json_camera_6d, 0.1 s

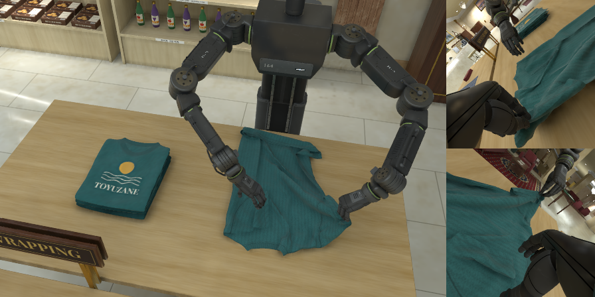R 96 176 1438, -2 70 71, 92 29 -26, 64, tips 12 1 104, 18 77 105, 3 77 105, -11 78 103, -23 78 91. L 401 213 1361, -2 70 71, 100 -4 6, 0, tips 12 -36 104, 19 -43 106, 2 -40 106, -11 -38 102, -24 -40 92. Base. Camera 2055, 1 -70 -71
{"right": {"position": [0.096, 0.176, 1.438], "rotation": [0.383, -0.654, 0.652, 0.924, 0.285, -0.256], "gripper": 0.064, "thumb": [0.012, 0.001, 0.104], "index": [0.018, 0.077, 0.105], "middle": [0.003, 0.077, 0.105], "ring": [-0.011, 0.078, 0.103], "little": [-0.023, 0.078, 0.091]}, "left": {"position": [0.401, 0.213, 1.361], "rotation": [-0.074, -0.709, 0.701, 0.997, -0.040, 0.065], "gripper": 0.000, "thumb": [0.012, -0.036, 0.104], "index": [0.019, -0.043, 0.106], "middle": [0.002, -0.040, 0.106], "ring": [-0.011, -0.038, 0.102], "little": [-0.024, -0.040, 0.092]}, "base": [0.000, 0.000, 0.000]}

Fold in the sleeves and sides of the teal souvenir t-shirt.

{"right": {"position": [0.117, 0.191, 1.443], "rotation": [0.333, -0.669, 0.665, 0.943, 0.250, -0.220], "gripper": 0.064, "thumb": [0.013, 0.001, 0.104], "index": [0.018, 0.077, 0.105], "middle": [0.003, 0.077, 0.105], "ring": [-0.011, 0.077, 0.103], "little": [-0.023, 0.079, 0.091]}, "left": {"position": [0.420, 0.219, 1.361], "rotation": [-0.117, -0.708, 0.697, 0.993, -0.070, 0.095], "gripper": 0.000, "thumb": [0.018, -0.071, 0.083], "index": [0.014, -0.020, 0.093], "middle": [0.005, -0.029, 0.099], "ring": [-0.011, -0.038, 0.102], "little": [-0.023, -0.040, 0.092]}, "base": [0.000, 0.000, 0.000]}
